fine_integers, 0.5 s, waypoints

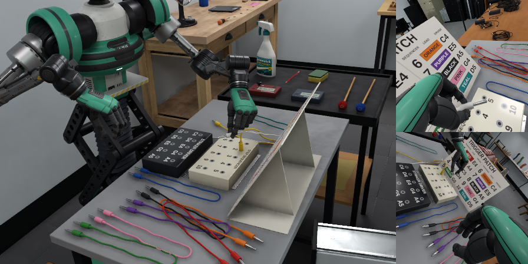R 369 -298 1043, -1 0 -100, 74 67 0, 18, tips 15 30 124, 21 63 125, 4 63 125, -12 64 122, -27 66 109. L 548 19 948, -14 -28 -95, -87 49 -1, 2, tips 15 -35 124, 17 -59 126, 7 -45 62, -10 -43 56, -22 -42 51. Base. Camera 1226 -907 1550, -59 67 -46, 77 63 -7
36851,-29845,104266,-12654,-28670,18,1809,1468,3017,12444,2098,6331,12512,407,6322,12492,-1245,6380,12176,-2748,6622,10933,54766,1903,94817,14393,-24762,2443,157,1465,-3532,12442,1704,-5860,12590,688,-4518,6236,-1011,-4262,5584,-2201,-4216,5107,0,0,0

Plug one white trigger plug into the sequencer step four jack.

36849,-29856,104258,-12656,-28669,16,1814,1464,3020,12447,2095,6337,12510,407,6309,12546,-1247,6374,12179,-2740,6607,10931,54796,1156,95972,16123,-27746,-432,0,1699,-4837,12021,1795,-4559,12088,684,-4522,6232,-1061,-4216,5634,-2136,-4135,5165,0,5,-2
